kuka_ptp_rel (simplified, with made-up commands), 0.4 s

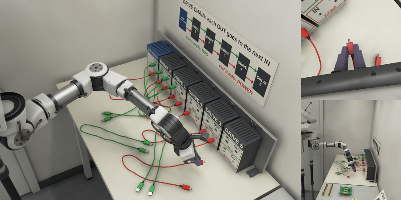R joints -28 92 92 100 -68 -68 -55, 819 -244 78, 46 -21 -86, -39 -92 1, 14. Torso joints 614. Base. Camera 337 -820 1053, 32 66 -68, 90 -43 1

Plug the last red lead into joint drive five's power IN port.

PTP_REL {A1 7.98, A2 -0.77, A3 1.28, A4 -14.61, A5 2.81, A6 -5.36, A7 -13.07}
GRIP(0.0)
